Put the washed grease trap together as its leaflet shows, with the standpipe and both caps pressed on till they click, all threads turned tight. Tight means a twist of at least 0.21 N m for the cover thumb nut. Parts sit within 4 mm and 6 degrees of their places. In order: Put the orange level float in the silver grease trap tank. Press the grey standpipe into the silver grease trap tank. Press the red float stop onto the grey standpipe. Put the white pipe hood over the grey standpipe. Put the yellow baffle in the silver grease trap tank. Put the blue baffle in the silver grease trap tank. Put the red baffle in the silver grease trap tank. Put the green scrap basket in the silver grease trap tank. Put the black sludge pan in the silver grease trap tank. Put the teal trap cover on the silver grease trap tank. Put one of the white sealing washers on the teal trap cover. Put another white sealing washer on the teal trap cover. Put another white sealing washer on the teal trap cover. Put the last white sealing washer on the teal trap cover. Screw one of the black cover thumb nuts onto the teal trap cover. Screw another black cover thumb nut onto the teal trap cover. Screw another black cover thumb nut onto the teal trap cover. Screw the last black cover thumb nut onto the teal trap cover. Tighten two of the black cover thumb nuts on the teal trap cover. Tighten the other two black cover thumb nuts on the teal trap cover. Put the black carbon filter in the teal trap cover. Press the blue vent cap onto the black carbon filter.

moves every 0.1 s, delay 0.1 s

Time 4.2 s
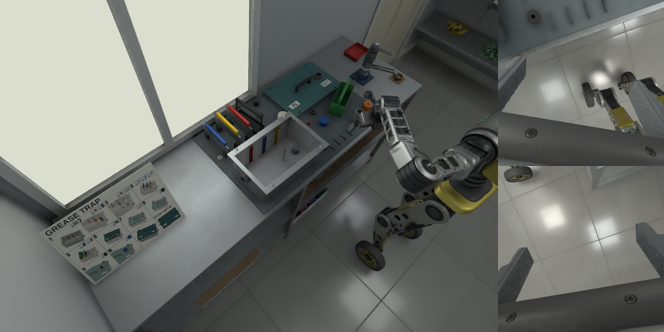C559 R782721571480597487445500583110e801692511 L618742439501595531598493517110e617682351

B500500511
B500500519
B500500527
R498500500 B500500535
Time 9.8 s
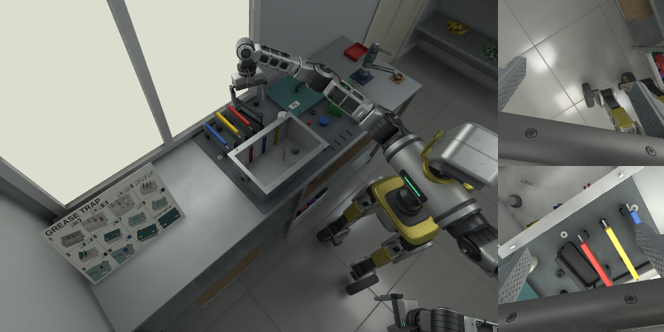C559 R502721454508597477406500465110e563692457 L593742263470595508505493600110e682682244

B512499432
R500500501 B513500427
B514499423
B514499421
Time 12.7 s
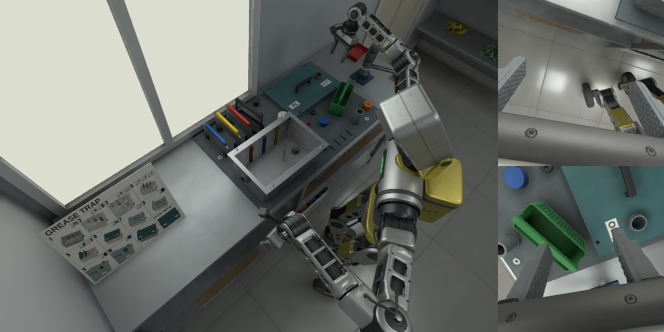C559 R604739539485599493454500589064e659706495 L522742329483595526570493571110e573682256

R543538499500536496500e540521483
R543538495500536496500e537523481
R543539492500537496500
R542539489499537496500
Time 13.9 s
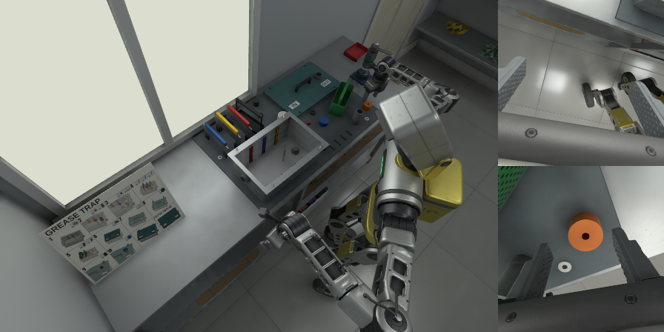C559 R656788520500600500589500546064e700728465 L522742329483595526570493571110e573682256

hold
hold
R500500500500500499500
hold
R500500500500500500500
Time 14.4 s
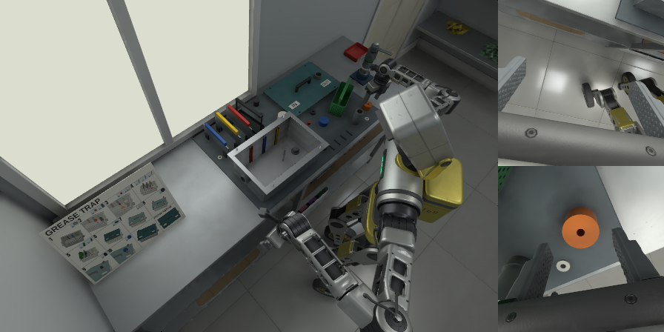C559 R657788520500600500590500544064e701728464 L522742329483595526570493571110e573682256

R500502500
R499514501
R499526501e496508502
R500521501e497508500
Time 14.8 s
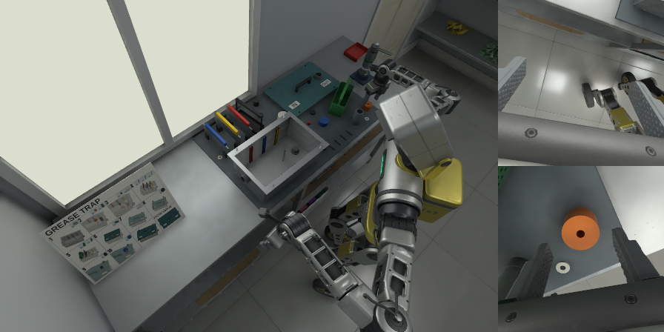C559 R657791520500600500590500544064e701729464 L522742329483595526570493571110e573682256

R500508500
R500501500
hold
R500500500500500500474
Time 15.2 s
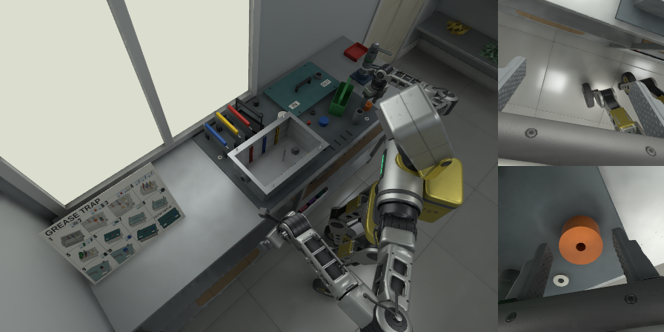C559 R657796520500600500590500544064e700731464 L522742329483595526570493571110e573682256

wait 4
R500500500500500500494
hold
hold
R497477499
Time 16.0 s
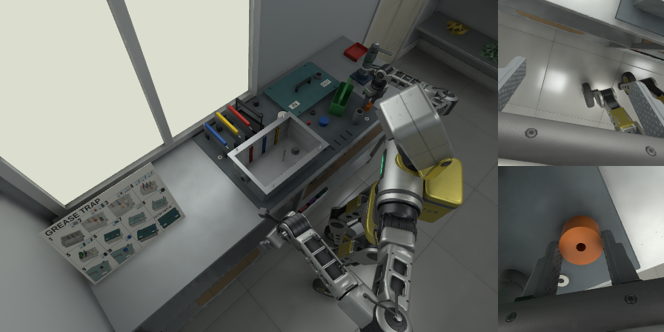C559 R657796520500600500590500544043e700731464 L522742329483595526570493571110e573682256

R493454495
R482446486500501500500e502491502
R470451477500502500500e498493506
R459461470500503500500e495486512
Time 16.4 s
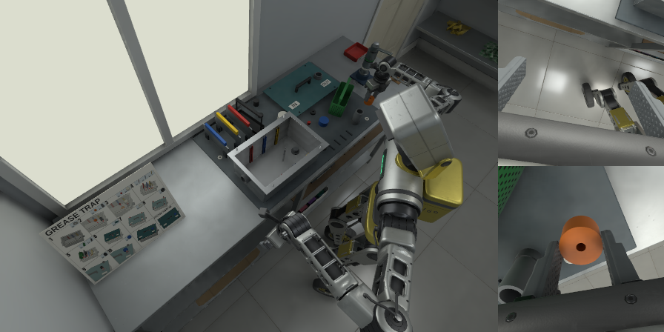C559 R653781518500600500590500543043e701727464 L522742329483595526570493572110e573682256

R452471464499503500500e489484519
R448480461499503500500e484490523
R447485461499503500500e478494527
R447486461499503500500e469492532
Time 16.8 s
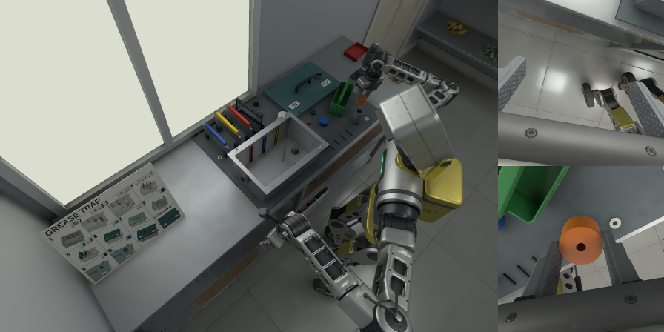C559 R633767503500600501592499539043e697722471 L522742329483595526570493572110e573682256

R447486461499504500500e465488534
R447487460499504501500e456485534
R446487460499503501500
R446486461500503501500
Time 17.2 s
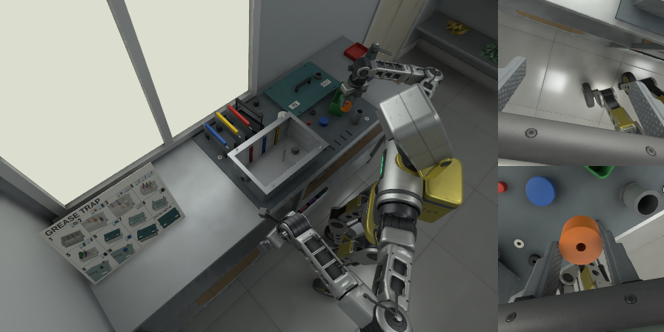C559 R611761486500600500594499534043e682717485 L522742329483595526570493572110e573682256

R446486461500504500500
R446487460499504500500
R446487460499503501500
R447486461500503501500e430474501
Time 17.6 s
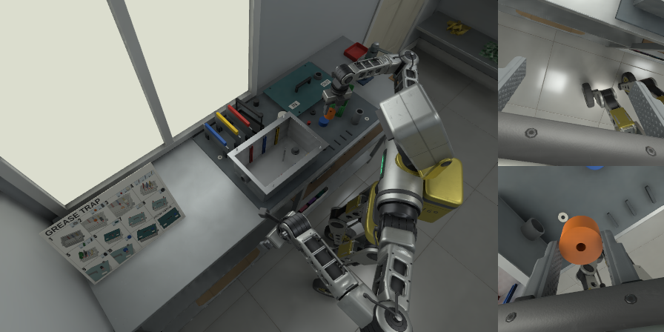C559 R588755469501600500596499529043e654706496 L522742329483595526570493572110e573682256

R446486461500503501500e430475493
R446486461499504501500e434477486
R447487461499504501500
R450487463500503501500
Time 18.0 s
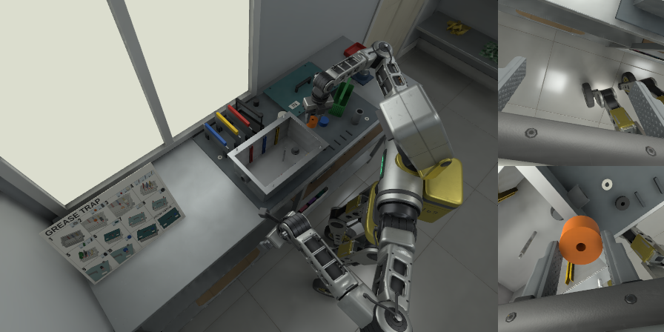C559 R565750453501600500597499524043e624696494 L522742329483595526570493572110e573682256

R454489466500503500500
R460495471
R467501477499502501500
R480503487
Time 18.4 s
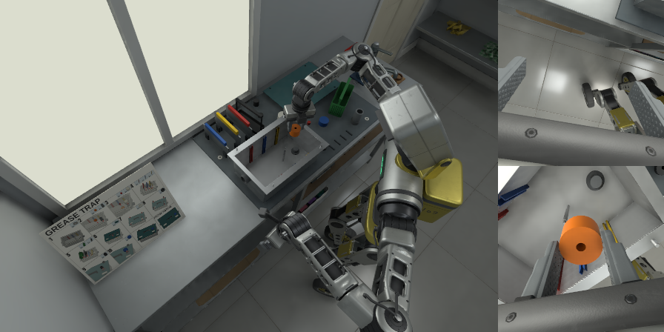C559 R546745438501600500598499520043e601691483 L522742329483595526570493572110e573682256

R492502496
hold
hold
hold
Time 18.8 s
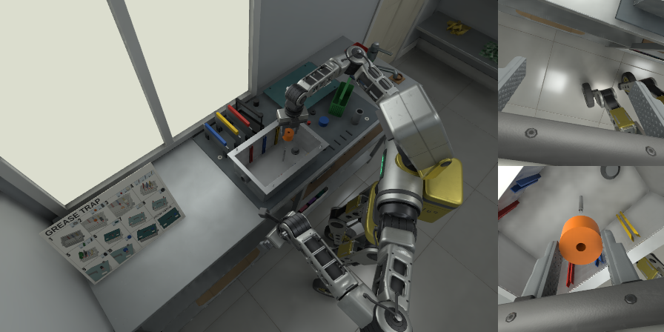C559 R540746434500600500598500519043e597691479 L522742329483595526570493571110e573682256

R500514500e500503501
R500528500e498508501
R500535501
R500534501
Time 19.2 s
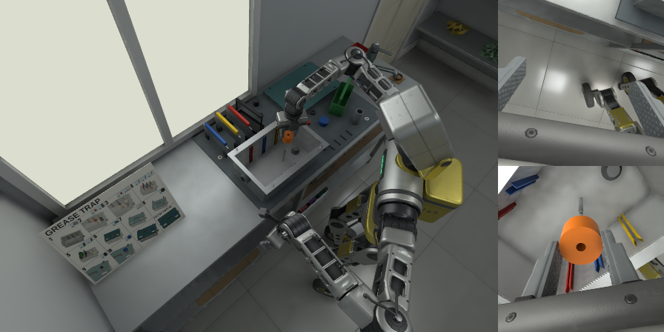C559 R540752434500600500598500519043e596693480 L522742329483595526570493572110e573682256

R501527501
R501520500
R500519500
R500521500
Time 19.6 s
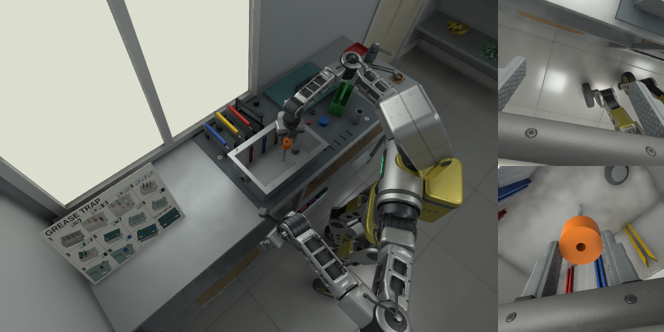C559 R540764435500600500598500519043e595699480 L522742329483595526570493571110e573682256

R500514500
hold
hold
hold
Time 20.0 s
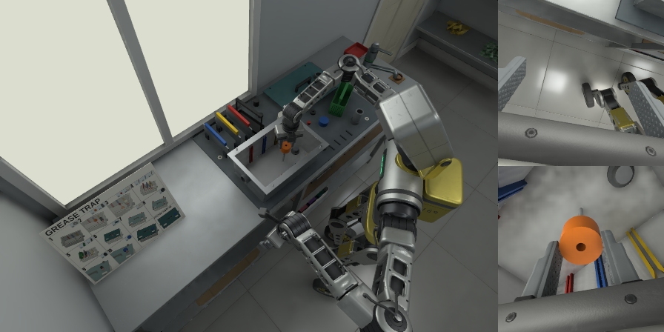C559 R540770435500600500598500519043e595702480 L522742329483595526570493571110e573682256

hold
R500518500
R500536500e496514498
R500545500e495518497
R499542500e494518496
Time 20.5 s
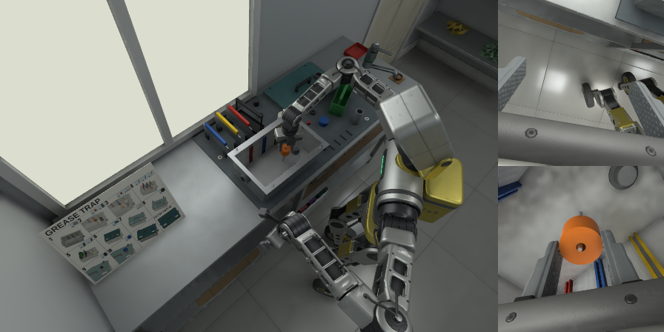C559 R541778434500600500598500519043e594705480 L522742329483595526570493572110e573682256

R500535500
R500525500
R500513500
R500504500
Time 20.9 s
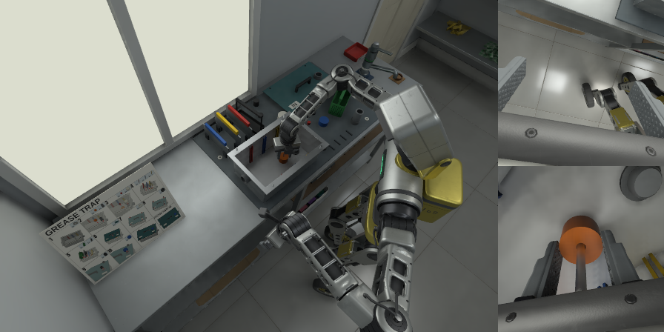C559 R540793435500600500598500519043e592712478 L522742329483595526570493571110e573682256

hold
hold
R500500500500500500515
hold
hold
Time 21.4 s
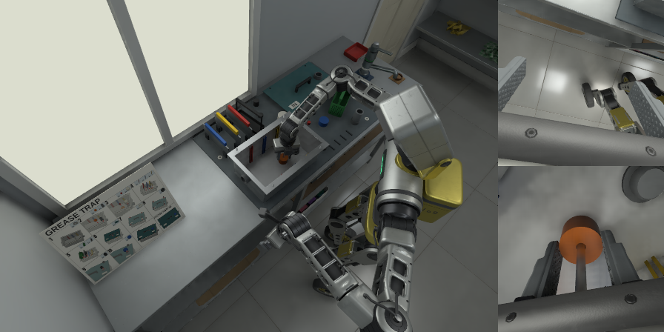C559 R540794434500600500598500519055e592712478 L522742329483595526570493571110e573682256

hold
R501487501
R502463502500499500500
R506446504500497500500
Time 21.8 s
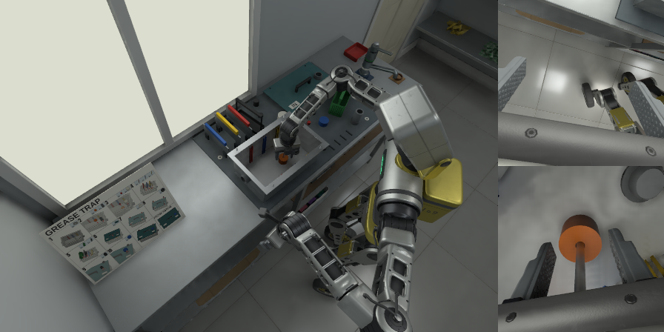C559 R541792435500600500598500519058e592711478 L522742329483595526570493571110e573682256

R512443507500495500500e516472511
R520447513500491500503e525472515
R528454519500486500500
R537465524500483499500
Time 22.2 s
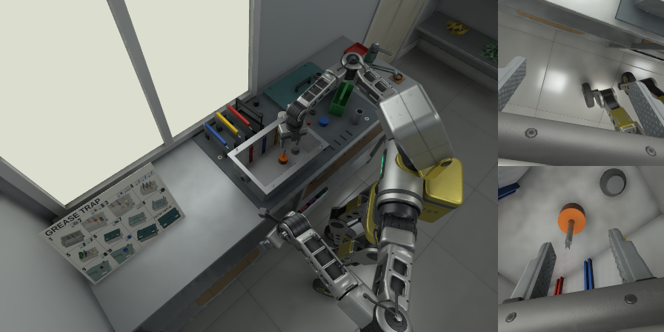C559 R545768438499600500596501527060e600700484 L522742329483595526570493571110e573682256

R544475528500480499500
R548486530501478499500
R550495532501477500500
R550502533500476500500
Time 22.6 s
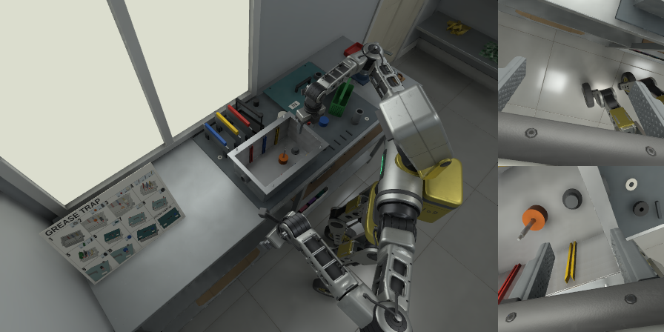C559 R564757449500600500585500553061e621698493 L522742329483595526570493571110e573683256

R550508533500476499500
R550512532500477499500
R549515532500477499500
R549516531501477499500
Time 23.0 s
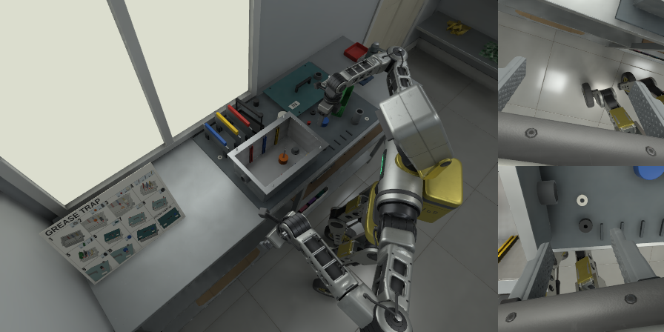C559 R585759463499600500561501579061e649706497 L522742329483595526570493571110e573683256

R549516531501477499500
R549516531500477499500e562522472
R548516531500477500500
R548516531500477500500
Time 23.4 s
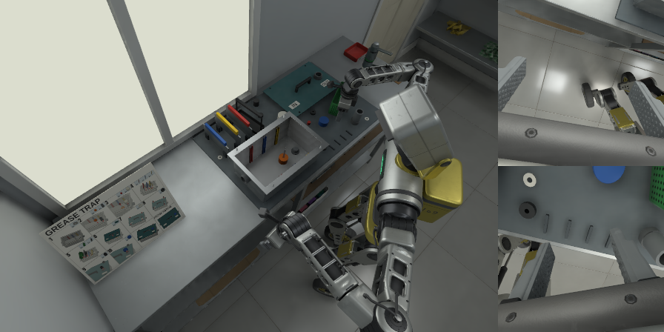C559 R606766477500600500531500595061e677715488 L522742329483595526570493571110e573682256

R549516531501477499500
R548516531501477499500e536507464
R547515531501477500500e529505466
R537512524500482500500e520501475
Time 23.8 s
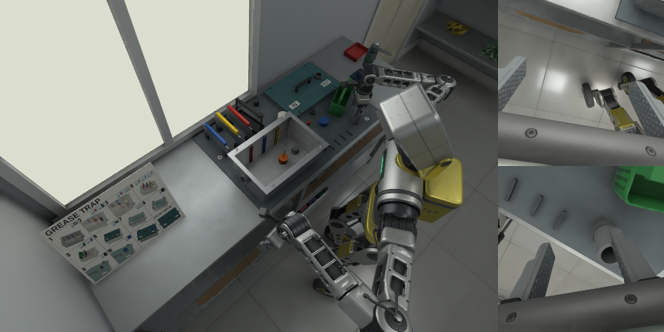C559 R627773490500600500497500600061e697720472 L522742329483595526570493571110e573682256

R519506512500491499500e507500490
hold
hold
hold
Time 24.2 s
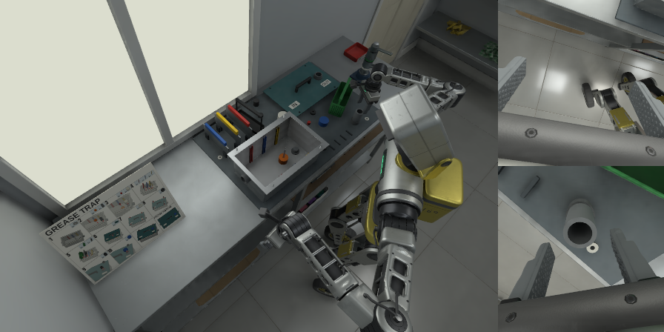C559 R637776497500600499481501598061e702720466 L522742329483595526570493572110e573682256

R500500500
hold
R500506500
R500518499
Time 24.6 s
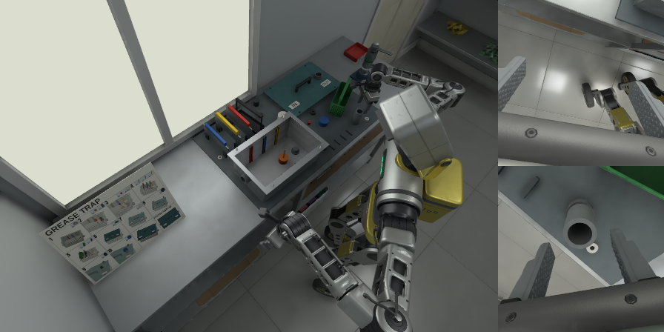C559 R637776497500600500481500598061e702720466 L522742329483595526570493571110e573682256

R500525499
R500524499
R500517500e500504500
R500508500
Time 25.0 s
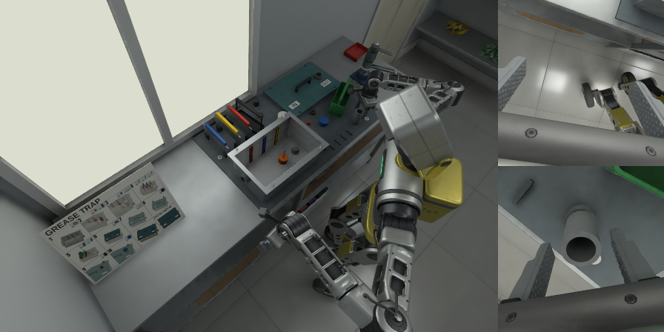C559 R637786496501600500481501598061e701720466 L522742329483595526570493571110e573682256

R500503500
hold
R500500500
R500499500500500500469
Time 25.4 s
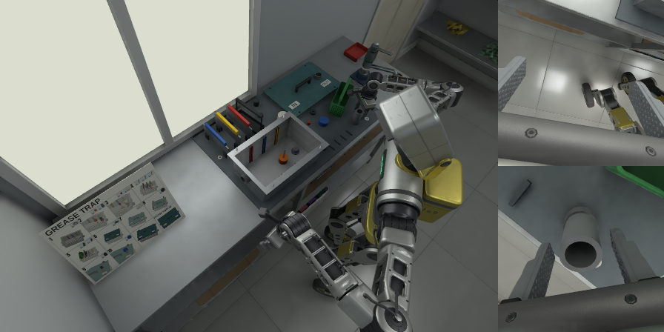C559 R637787496500600500481500598061e701721466 L522742329483595526570493571110e573682256

hold
hold
hold
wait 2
R493478496500499500500
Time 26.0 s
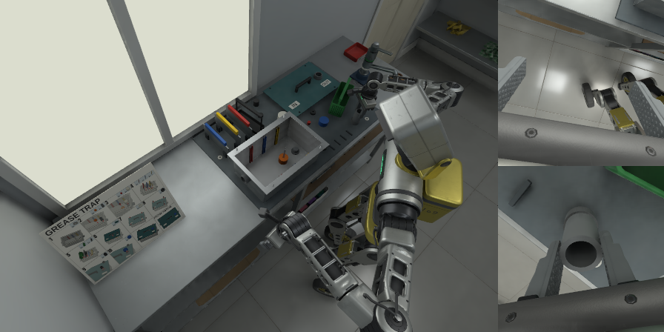C559 R637787496500600500481500598038e701721466 L522742329483595526570493571110e573682256

R484457490500498500500e495498507
R471456482500497500500
R461465477500497500500
R455471474500496500500
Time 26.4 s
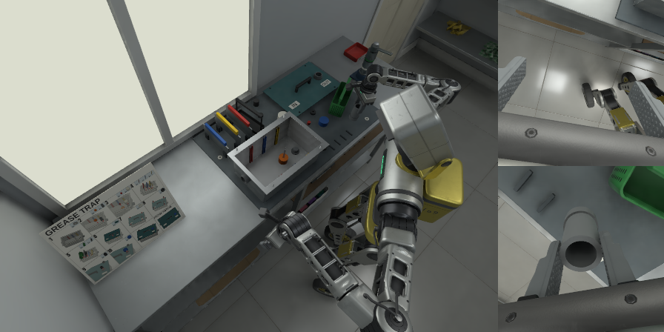C559 R628772491500600500478500598038e699720470 L522742329483595526570493571110e573682256

R454474473500495500500
R454475472500495500500
R453476472499496500500
R453475473499496501500
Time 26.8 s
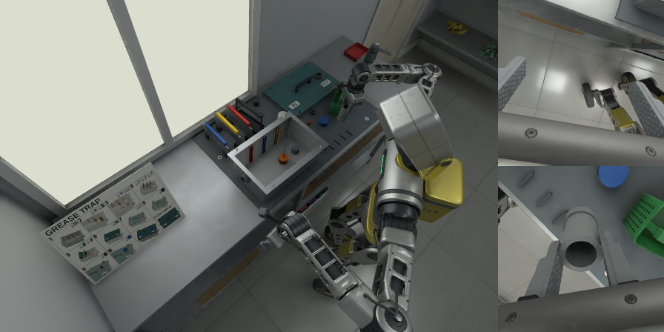C559 R608760479501600501472500596038e682715485 L522742329483595526570493572110e573682256

R454475473500496501500
R454475472500496500500
R453475472500496500500
R453475473500495501500e440473503
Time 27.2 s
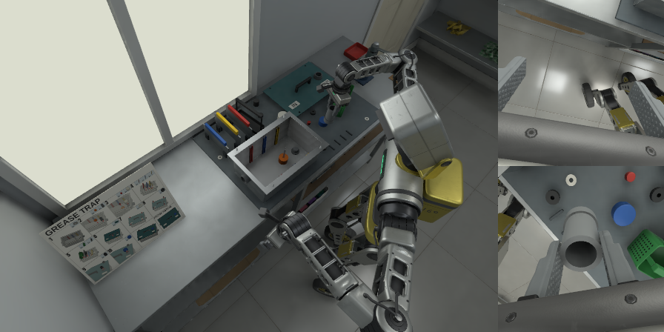C559 R588750467501600500466500594038e656707496 L522742329483595526570493572110e573682256

R454476473500495501500e443473497
R454477472500496500500
R453483472499496500500
R458501476499496501500
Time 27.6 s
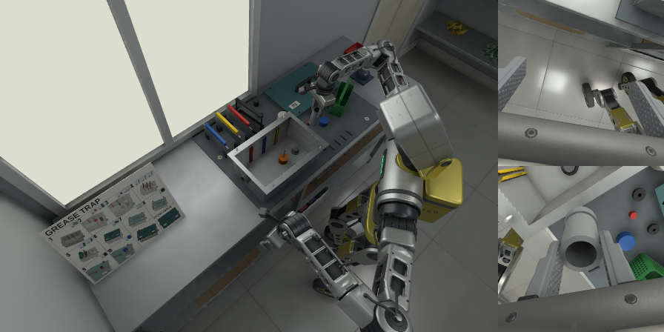C559 R568739455501600500460500592038e630696495 L522742329483595526570493572110e573682256

R468519481500497501500
R482518489500498501500
R493508496
hold
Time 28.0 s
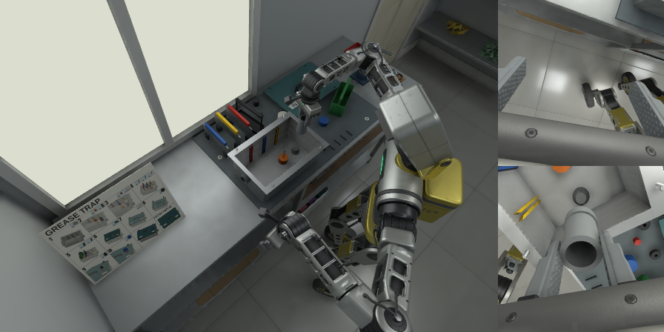C559 R556744448500600500456500590038e614694491 L522742329483595526570493572110e573682256

hold
hold
hold
R501516500501500499500
R501532500e498509501
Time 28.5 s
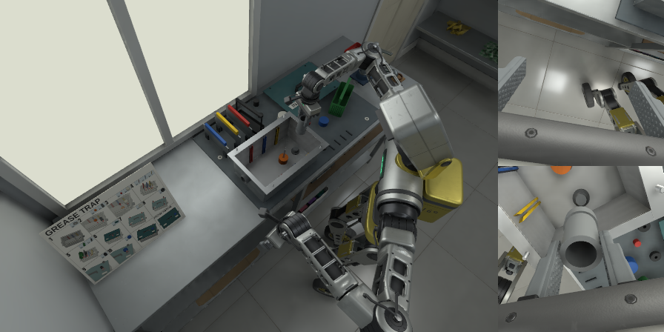C559 R556744448500600500456500590038e614695491 L522742329483595526570493571110e573682256

R500539500e498511501
R500538500
R500538500
R500538500
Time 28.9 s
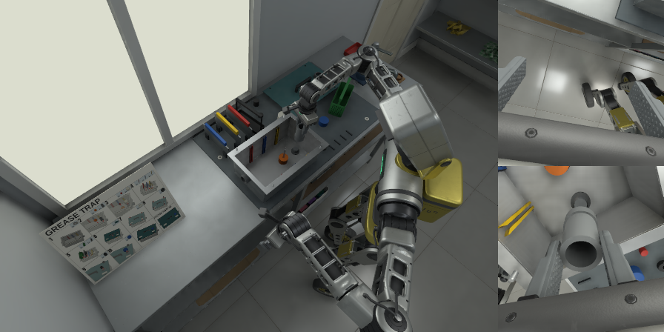C559 R556760448501600501456500590038e613700491 L522742329483595526570493572110e573682256

R500538500
R500536500
R500526500
R500516500
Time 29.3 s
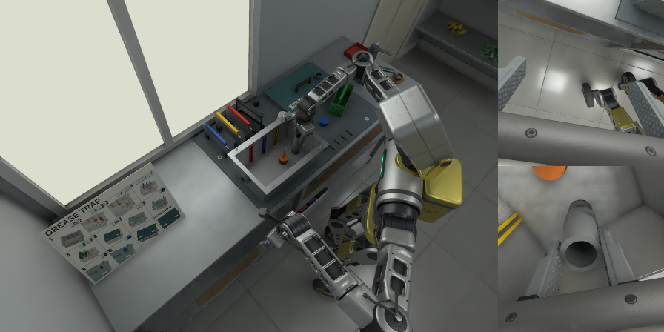C559 R556776448501600501456500590038e612707491 L522742329483595526570493572110e573682256

R500507500
hold
hold
R500507500
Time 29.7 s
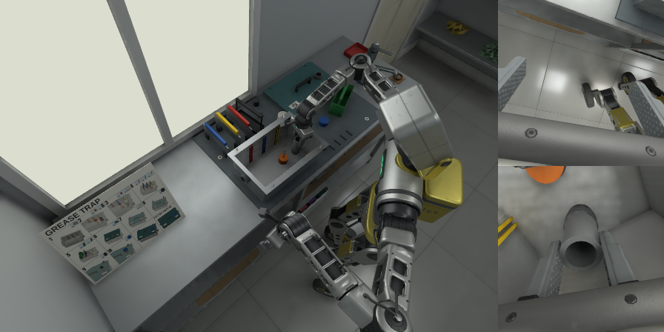C559 R556780448501600501456500590038e611709491 L522742329483595526570493571110e573682256

R500515500e497503499
R500517500
R500515500
R500515501
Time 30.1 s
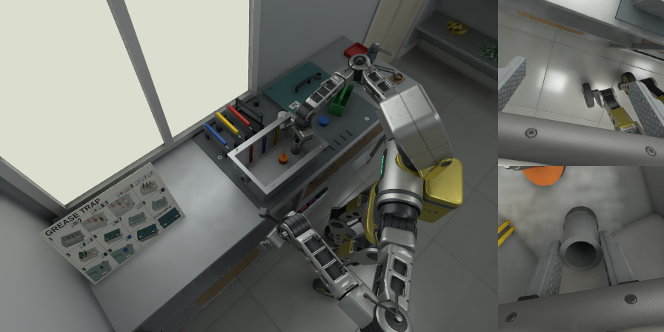C559 R556784448501600501456500590038e610709490 L522742329483595526570493571110e573682256

hold
R501514501
hold
R501513501
R501506501
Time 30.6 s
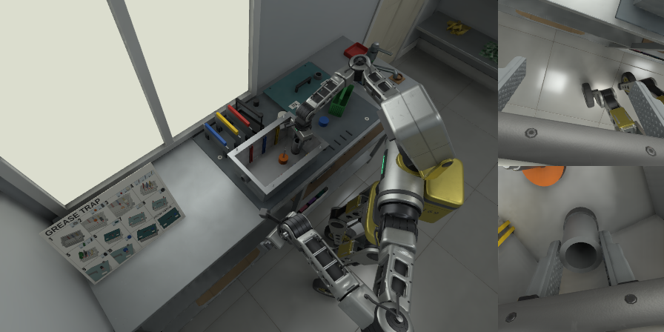C559 R556784448500600501456499590038e610710490 L522742328483595526570493571110e573682256

R501500501
R501498500
hold
hold
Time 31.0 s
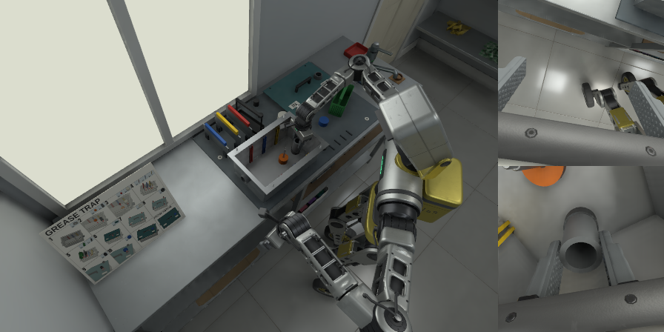C559 R556784448500600500456500590038e611710491 L522742329483595526570493572110e573682256

hold
R500498500500500499515
hold
hold
hold
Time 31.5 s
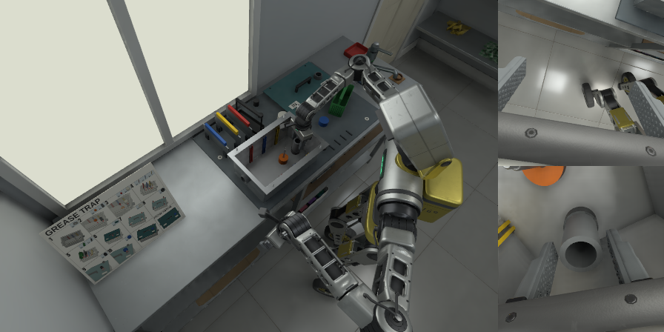C559 R556784448500600500456500590053e611709491 L522742329483595526570493571110e573682256

R500497501
R501478501
R502458501
R504448502e510477503
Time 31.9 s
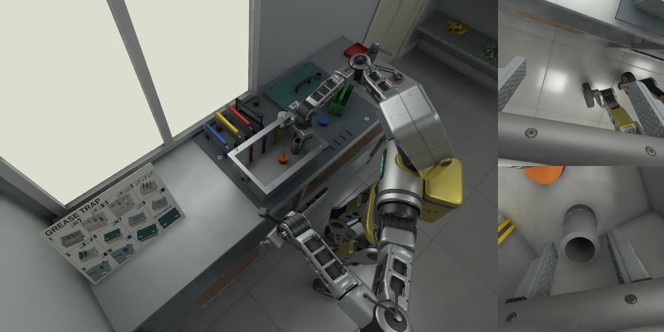C559 R556780448501600500456500590053e611708491 L522742329483595526570493571110e573682256

R508451505
R517468511
R524487516
R517498512
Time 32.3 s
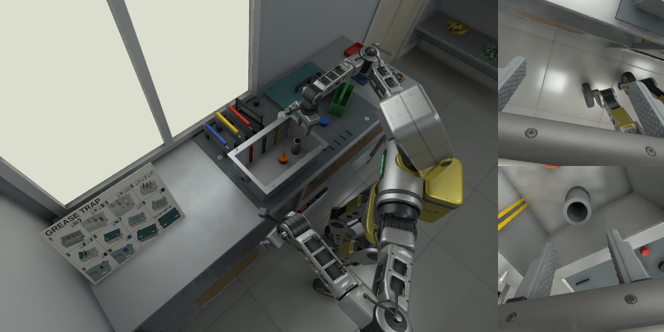C559 R560760451500600501456500590053e618700493 L522742329483595526570493571110e573682256

R506500504
R500501500
hold
hold
